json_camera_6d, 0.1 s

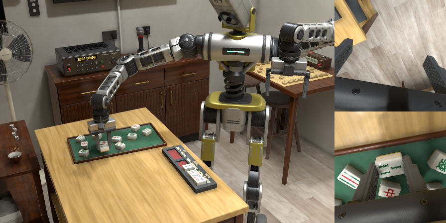R -275 148 1743, 2 91 42, -92 18 -35, 38. L 405 -63 1377, 2 91 42, 97 7 -21, 110. Base. Camera 903, -2 -91 -42
{"right": {"position": [-0.275, 0.148, 1.743], "rotation": [0.391, 0.376, -0.840, -0.920, 0.183, -0.346], "gripper": 0.038}, "left": {"position": [0.405, -0.063, 1.377], "rotation": [0.222, -0.411, 0.884, 0.975, 0.073, -0.211], "gripper": 0.110}, "base": [0.000, 0.000, 0.000]}

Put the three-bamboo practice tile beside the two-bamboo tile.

{"right": {"position": [-0.258, 0.135, 1.730], "rotation": [0.391, 0.379, -0.839, -0.920, 0.190, -0.343], "gripper": 0.029}, "left": {"position": [0.405, -0.063, 1.377], "rotation": [0.222, -0.411, 0.884, 0.975, 0.073, -0.211], "gripper": 0.110}, "base": [0.000, 0.000, 0.000]}
